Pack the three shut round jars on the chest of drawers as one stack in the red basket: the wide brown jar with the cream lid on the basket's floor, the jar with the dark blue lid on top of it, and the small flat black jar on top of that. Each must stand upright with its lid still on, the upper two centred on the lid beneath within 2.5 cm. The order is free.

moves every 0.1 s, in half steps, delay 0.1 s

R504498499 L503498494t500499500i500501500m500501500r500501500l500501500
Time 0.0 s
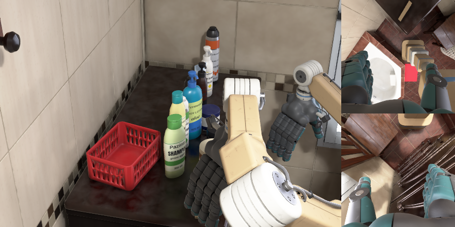C531 R611776662500600500415500448157t500404681i543593684m514593684r486593684l457593684e660738600 L537706506500600500586500551156t500597680i543407683m514407683r486407683l457407683e536641422

L504494503503498496500t500494500i500506500m500506500r500506500l500506500
L501488515508492489500t500488500i500512500m500512500r500512500l500512500
L501482525514488482500t500488500i500512500m500512500r500512500l500512500
L500478533516486479500t500489500i500511500m500511500r500511500l500511500
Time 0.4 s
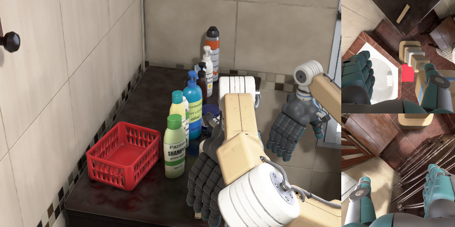C531 R611777662500600500415500448157t500404681i543593684m514593684r486593684l457593684e660738600 L537704509506600504583493555149t500590681i543415684m514415684r486415684l457415684e536642423

L497476534517484475500t500490499i500511500m500511500r500511500l500511500
R505496497 L499476535518484473500t500490500i500511500m500511500r500511500l500511500
R505496497 L499476536520486473500t500490500i500511500m500511500r500511500l500511500
L499476536520486473500t500490500i500511500m500511500r500511500l500511500
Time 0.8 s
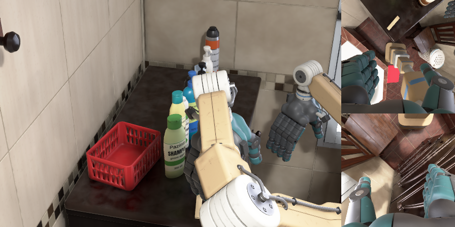C531 R611777662500600500415500448157t500404681i543593684m514593684r486593684l457593684e660738600 L536699518524595519573470561124t500578681i543428684m514428684r486428684l457428684e529648424

L497476534518486473500t500490500i500504500m500504500r500504500l500504500
L496474532518486471500t500491500i500504500m500504500r500504500l500504500
L496474530518486471500t500497500i500503500m500503500r500503500l500503500
L494476529518488471500t500497500
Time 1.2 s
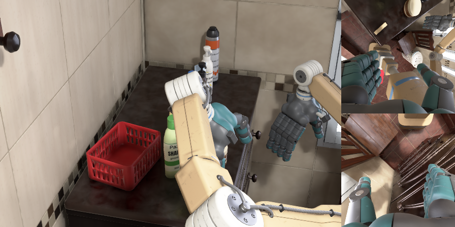C531 R611777662500600500415500448157t500404681i543593684m514593684r486593684l457593684e661738600 L534693529543582536555444562106t500568681i543436684m514436684r486436684l457436684e521657425

L493476527518488471500i500501500m500501500r500501500l500501500
L495474526518488471500t500492500i500503500m500503500r500503500l500503500e470548506
L495474526518488471500t500501500i500500499m500500499r500500499l500500499
L493476523518488471500t500494500i500503500m500503500r500503500l500503500
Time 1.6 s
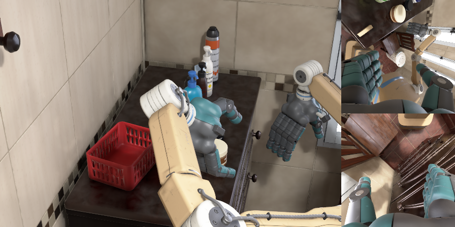C531 R611776662500600500415500448157t500404681i543593684m514593684r486593684l457593684e661738600 L532688536556568549537428558102t500565681i543438684m514438684r486438684l457438684e518663426

L495478524518490469500t500501500i500499500m500499500r500499500l500499500
L500478522518490469500
L500478522518490469500i500499500m500499500r500499500l500499500
L500478522518490469500t500501499
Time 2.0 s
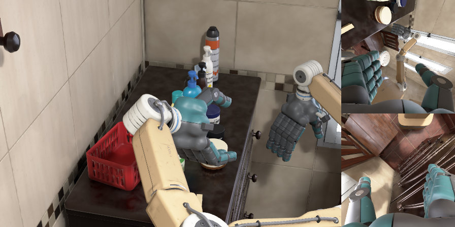C531 R610777662500600500415500448157t500404681i543593684m514593684r486593684l457593684e661738600 L529682544565546560514415550101t500565681i543438684m514438684r486438684l457438684e514671427

L502480523518490469500
L504480523516490471500
L506480524516490471500
L506480524518490469500
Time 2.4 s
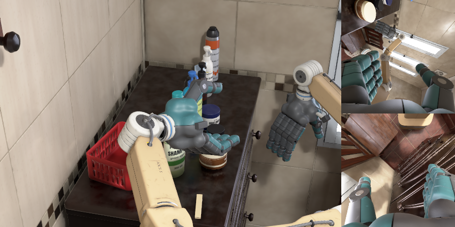C531 R611777662500600500415500448157t500404681i543593684m514593684r486593684l457593684e661738600 L528678551569521569489408539102t500565680i543438684m514438684r486438684l457438684e510681428

L506480522516490469500
L504480521516490469500
L504482519516490469500
L502482519516490469500
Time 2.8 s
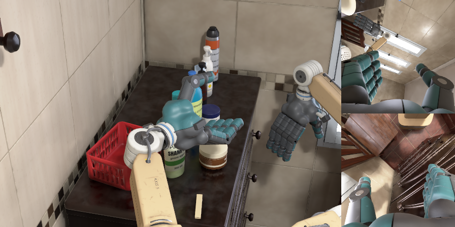C531 R611777662500600500415500448157t500404681i543593684m514593684r486593684l457593684e661738600 L528673559565493576462411524102t500565680i543438684m514438684r486438684l457438684e508696430

L500480518514490468500
L501480516514490468500
L501482515514492468500
L501484515512492468500
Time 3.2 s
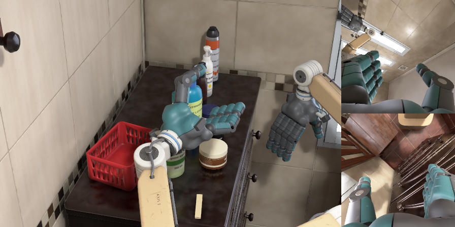C531 R611776662500600500415500448157t500404681i543593684m514593684r486593684l457593684e661738600 L526669564555469578439421512102t500565680i543438684m514438684r486438684l457438684e507711433

L502484513512492468500
L504484509510492469500
L507486507507492473500
L509488506507494475500
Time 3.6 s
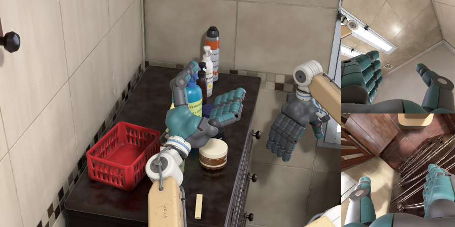C531 R611777662500600500415500448157t500404681i543593684m514593684r486593684l457593684e661738600 L526667568543453577424436504102t500565680i543438684m514438684r486438684l457438684e508722437

L508490502505496483500
hold
L504496493500500500500
hold
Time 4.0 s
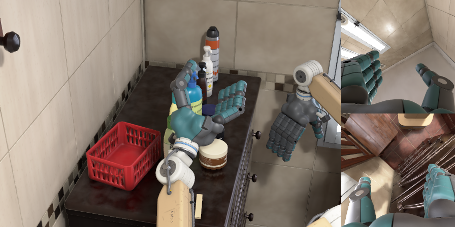C531 R611777662500600500415500448157t500404681i543593684m514593684r486593684l457593684e661738600 L526666570536447577417444500102t500565680i543438684m514438684r486438684l457438684e510730440

hold
L505494493500500500500
L503492496499498496500
L500490502496494491500
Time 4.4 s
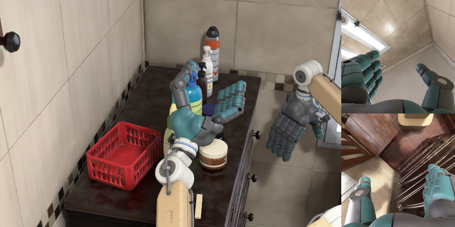C531 R611776662500600500415500448157t500404681i543593684m514593684r486593684l457593684e661738600 L526666570536447577417445500102t500565680i543438684m514438684r486438684l457438684e510730441

L496490507492490486500
L493494513489486482500
L493502515484486478500
L497512516480486478500
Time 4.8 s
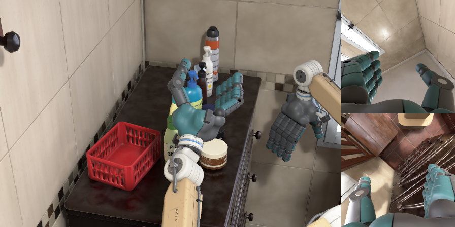C531 R611776662500600500415500448157t500404681i543593684m514593684r486593684l457593684e661738600 L523665575523449583411455497102t500565680i543438684m514438684r486438684l457438684e510732442

L501522515476486477500
L508532510474488479500
L516538503471490484500
L518538500472492488500
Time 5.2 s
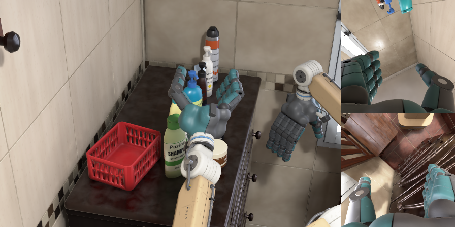C531 R611777662500600500415500448157t500404681i543593684m514593684r486593684l457593684e661738600 L523672581507462592405470495102t500565680i543438684m514438684r486438684l457438684e511735445

L519534496477496491500
L515524495483500495500
L509510496490500498500
L505500495496500499500
